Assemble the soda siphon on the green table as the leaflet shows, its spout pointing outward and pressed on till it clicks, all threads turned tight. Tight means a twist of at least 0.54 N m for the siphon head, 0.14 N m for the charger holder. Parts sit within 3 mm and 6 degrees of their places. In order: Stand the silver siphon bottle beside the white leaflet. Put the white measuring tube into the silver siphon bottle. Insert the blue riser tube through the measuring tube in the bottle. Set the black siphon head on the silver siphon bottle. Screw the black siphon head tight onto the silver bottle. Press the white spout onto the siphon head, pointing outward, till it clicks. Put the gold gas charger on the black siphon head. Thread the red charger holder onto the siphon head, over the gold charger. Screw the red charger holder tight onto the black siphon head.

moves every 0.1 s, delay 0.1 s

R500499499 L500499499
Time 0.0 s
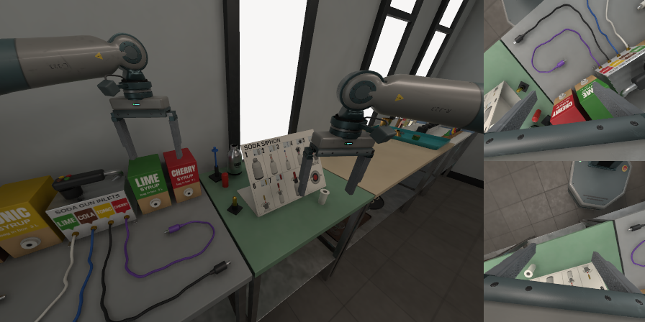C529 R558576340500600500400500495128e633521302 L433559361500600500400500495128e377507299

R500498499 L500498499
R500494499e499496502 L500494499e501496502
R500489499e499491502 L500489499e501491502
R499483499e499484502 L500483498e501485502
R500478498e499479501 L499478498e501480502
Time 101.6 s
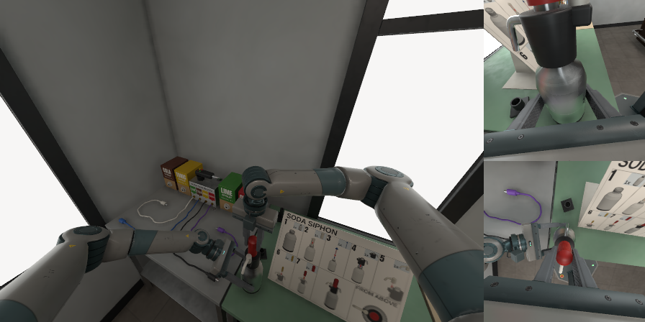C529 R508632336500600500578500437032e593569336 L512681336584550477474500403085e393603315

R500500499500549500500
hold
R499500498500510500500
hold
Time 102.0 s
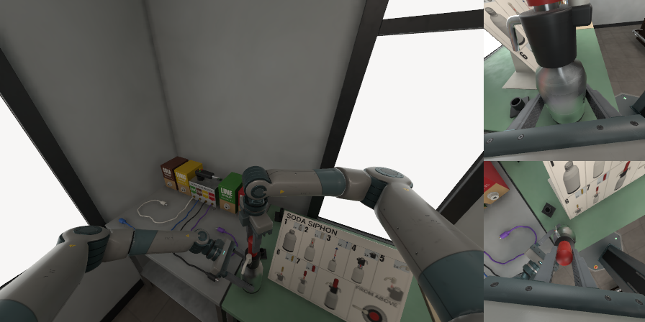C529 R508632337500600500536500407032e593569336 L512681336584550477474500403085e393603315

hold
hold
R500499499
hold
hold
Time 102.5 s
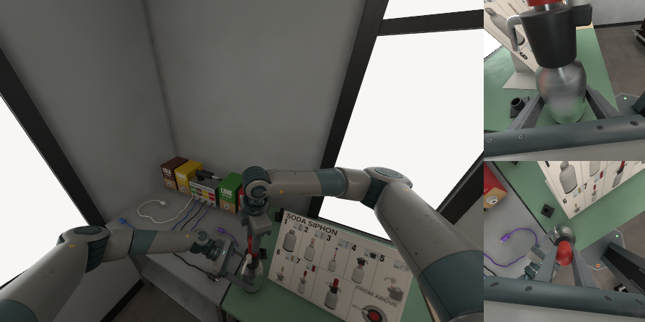C529 R508632337500600500534500406032e593569336 L512681336584550477474500403085e393603315

hold
R500499498500500500512
R500500498
hold
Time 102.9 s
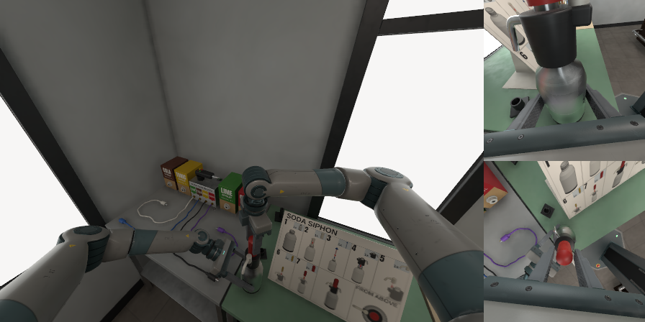C529 R508632336500600500534500406044e593569336 L512681336584550477474500403085e393603315

hold
R500499499500491500500
R500499499500470500500
R500499499500450500500
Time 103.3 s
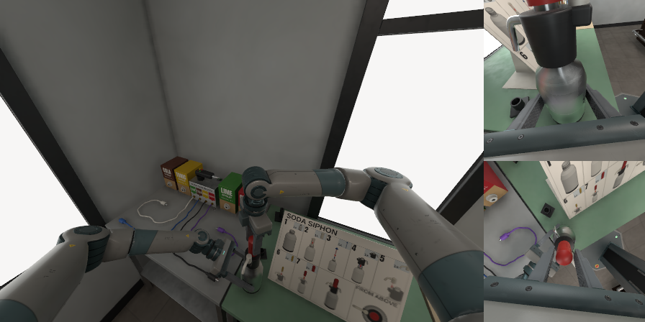C529 R508632336500600500544500410044e593569336 L512681336584550477474500403085e393603315

R500499499500437500500
R500499499500432500500
R500499499500430500500
R500499499500429500500e502495500
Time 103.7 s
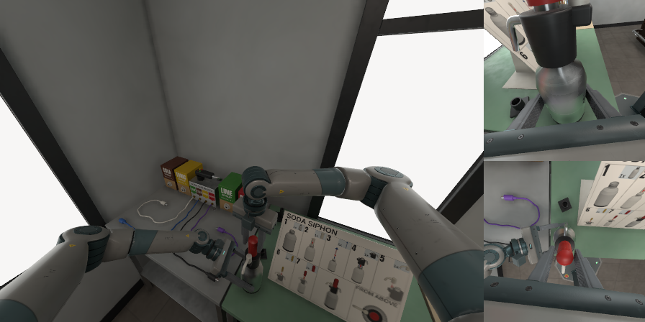C529 R508632336500600500593500464044e593568336 L512681336584550477474500403085e393603315

R501499498500429500500
R501499498500429500500
R500499498500429500500
R500499499500429500500
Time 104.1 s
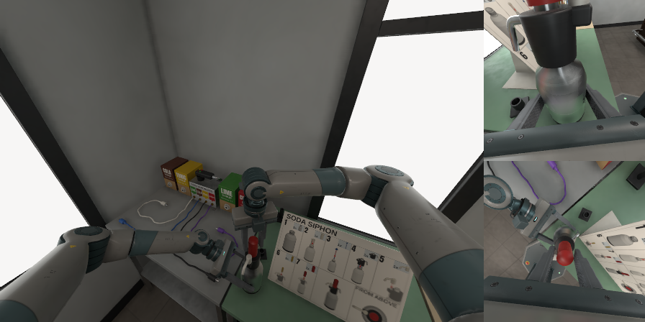C529 R508633336500600500590500544044e593567336 L512681336584550477474500403085e393604314

R500499499500430500500
R500499499500430500500
R500499499500430500500e502496500
R500499499500429500500
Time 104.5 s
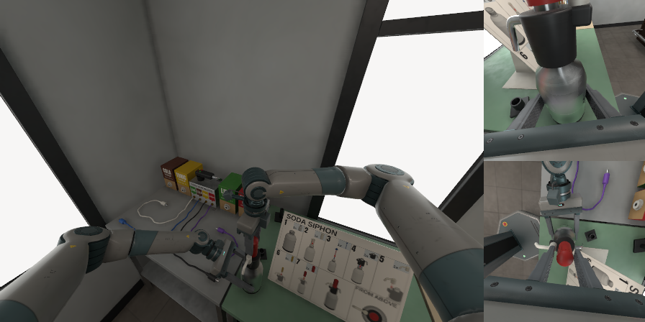C529 R508633336500600500530500595044e593566336 L512681336584550477474500403085e393604314

R501499499500429500500
R501499499500429500500
R501498499500430500500
R500498499500430500500
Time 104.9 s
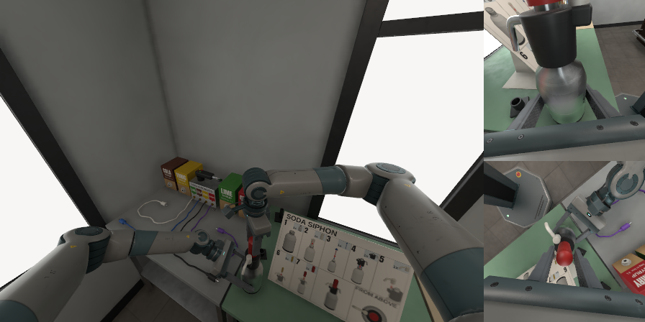C529 R508633337500600500451500587044e593565336 L512682336584550477474500403085e393604314

R500499498500429500500
R500499498500429500500
R500499499500429500500e499495501
R500499499500438500500
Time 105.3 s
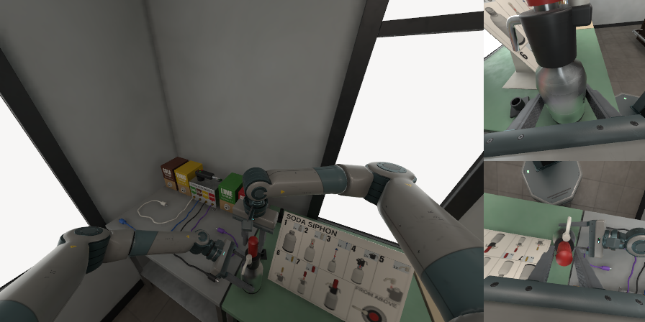C529 R508632336500600500403500525044e593564336 L512681336584550477474500403085e393603314

R500499499500459499500
hold
R500499498500493500500
hold
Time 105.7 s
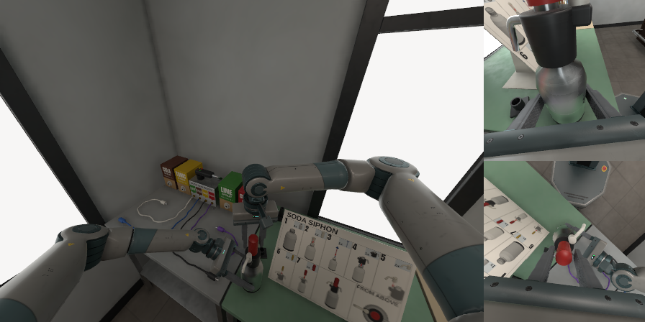C529 R508630336500600500401500489044e593561336 L512679336584550477474500403085e392602315

hold
R501499499
R501499499500500500485
hold
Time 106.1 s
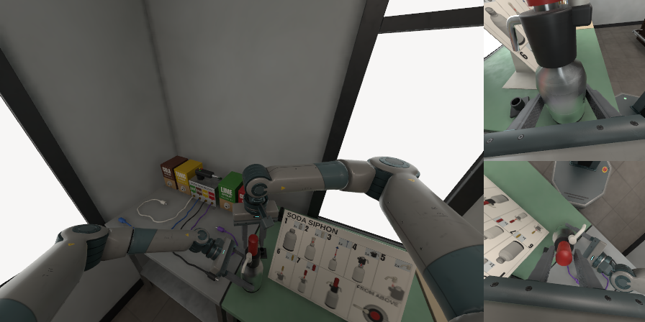C529 R508630336500600500401500488032e593561336 L512679336584550477474500403085e392602315

hold
hold
R500499499500502500495
R500499499500519500500
R500499499500541500500
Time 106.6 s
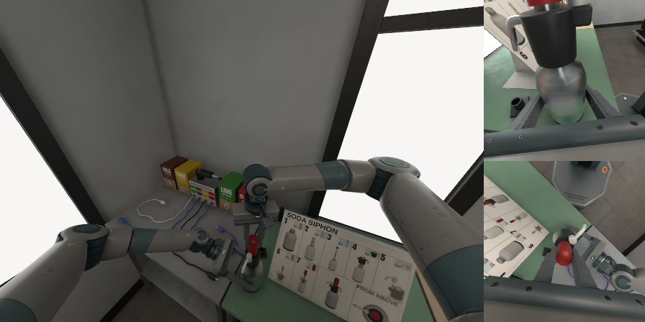C529 R508630336500600500401500490032e593561336 L512679336584550477474500403085e392602315

R500499499500558500500
R500499499500566500500
R500499499500569500500e500502500
R500499499500571500500
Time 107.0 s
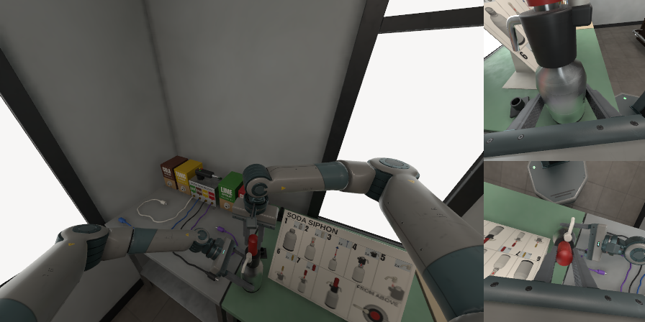C529 R508630337500600500414500551032e593562336 L512679336584550477474500403085e392602315

R500499499500571500500
R500499499500571500500
R500499499500570500500e500503500
R500499499500570500500
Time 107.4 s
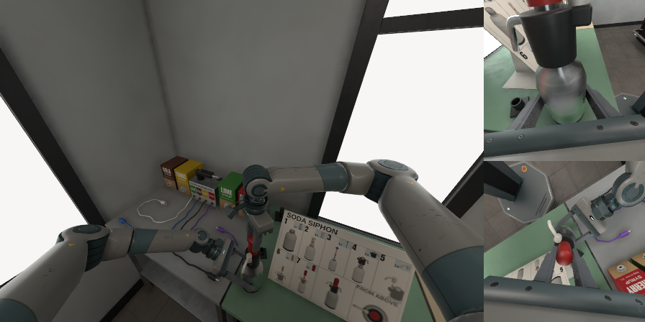C529 R508631337500600500478500598032e593563336 L512680336584550477474500403085e392602315

R500499498500571500500
R500499498500571500500e501502500
R500499498500571500500
R500499498500570500500
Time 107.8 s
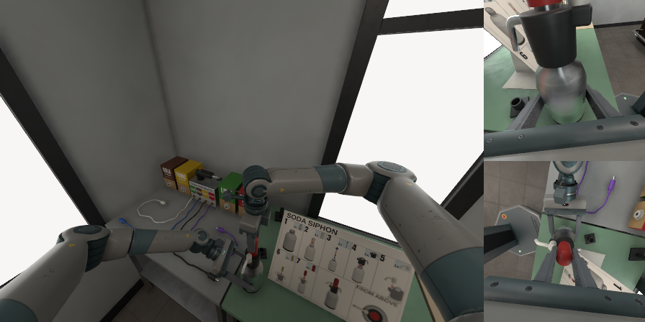C529 R508631337500600500556500583032e593564336 L512680336584550477474500403085e392603315

R500499498500570500500
R500499498500571501500e500501500
R501499498500571501500
R500499498500571501500
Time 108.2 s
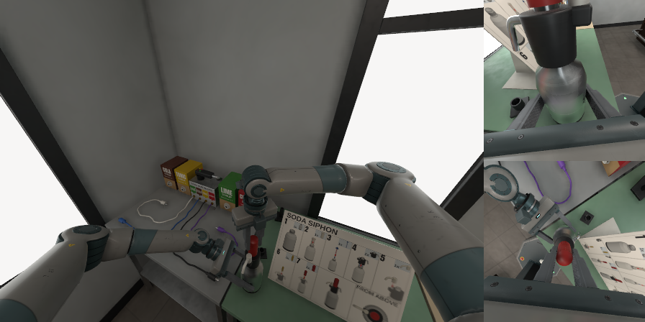C529 R508630337500600500599500517032e593563336 L512679336584550477474500403085e392602315

R500499499500570500500
R500499499500571500500
R500499499500571501500
R500499498500569501500
